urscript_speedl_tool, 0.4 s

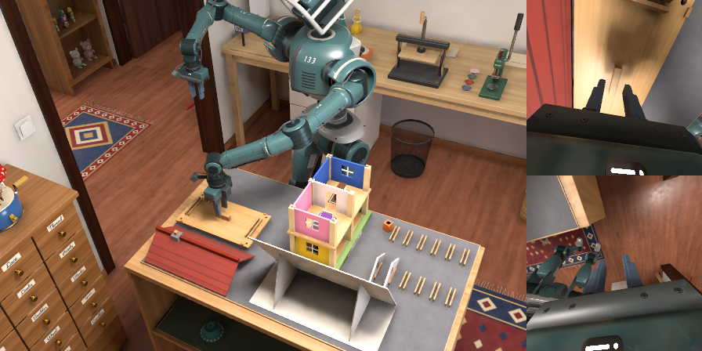R -337 1133 1847, 0 100 0, -87 0 50, 30. L -239 1338 1398, 0 100 0, 49 0 87, 32. Base. Camera 1419, -4 65 76, 100 6 0

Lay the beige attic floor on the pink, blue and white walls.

speedl(in_tool([0.000, 0.000, 0.000, 0.00, 0.00, 0.00]), a=5) # right
rq_move(186) # right
speedl(in_tool([-0.001, 0.000, 0.044, 0.00, 0.00, -0.02]), a=5) # left
rq_move(181) # left
set_base([0.000, 0.000, 0.000])
